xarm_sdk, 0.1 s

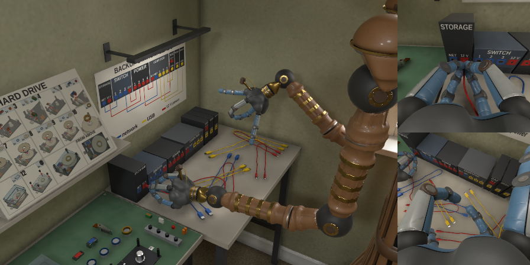R 663 -155 223, 66 35 -67, -9 -84 -53, 25, tips 0 -22 163, 144 0 159, 0 22 163, -146 0 158. L 794 269 59, 98 7 -19, 19 -70 69, 1, tips 0 11 179, 10 0 179, 0 -9 179, -10 1 179. Base. Camera -9 1240 1011, 45 -74 -49, -85 -52 0
right.set_servo_cartesian([663.3, -154.7, 223.2, -141.7, -31.5, -28.7])
right.set_gripper_position(108)
right.move_thumb(0.0, -22.2, 162.9)
right.move_index(144.0, 0.1, 159.4)
right.move_middle(0.0, 22.2, 162.8)
right.move_ring(-145.8, 0.2, 157.8)
left.set_servo_cartesian([794.3, 269.4, 59.0, 105.7, -44.3, 83.1])
left.set_gripper_position(3)
left.move_thumb(0.0, 11.5, 178.6)
left.move_index(9.8, -0.4, 179.3)
left.move_middle(-0.5, -8.8, 178.8)
left.move_ring(-10.4, 0.9, 178.8)
base.move(0.0, 0.0, 0.0)

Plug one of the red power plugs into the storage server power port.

right.set_servo_cartesian([663.1, -154.7, 223.4, -141.7, -31.5, -28.7])
right.move_index(145.9, 0.1, 157.8)
right.move_middle(0.0, 22.2, 162.9)
right.move_ring(-146.5, 0.2, 157.5)
left.set_servo_cartesian([798.7, 269.0, 58.2, 105.2, -44.6, 83.5])
left.set_gripper_position(0)
left.move_thumb(0.0, -0.8, 171.4)
left.move_index(-11.2, -0.4, 165.3)
left.move_middle(-0.4, 10.4, 166.7)
left.move_ring(8.8, -0.2, 166.7)
